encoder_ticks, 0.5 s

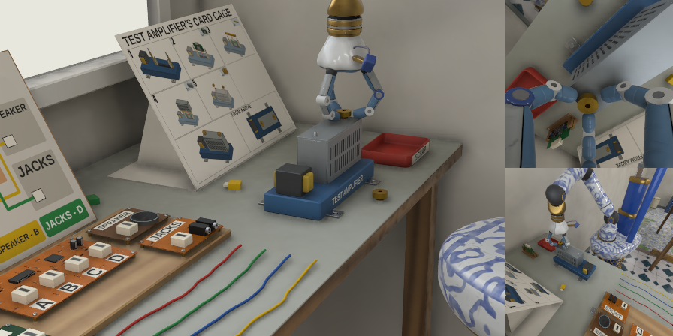R joints 53 39 79 102 -40 73 -2, 491 15 111, 1 0 -100, 79 62 0, 34, tips 0 -25 132, 22 12 133, -21 12 133. Torso joints 408. Camera -461 1105 503, 70 -64 -32, -68 -73 -2
2652,2488,2945,3210,1592,2884,2022,34,0,-25,132,22,12,133,-21,12,133,408

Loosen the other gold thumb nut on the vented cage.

2580,2368,2774,3208,1733,2812,2675,33,0,-25,133,22,13,132,-21,12,133,407
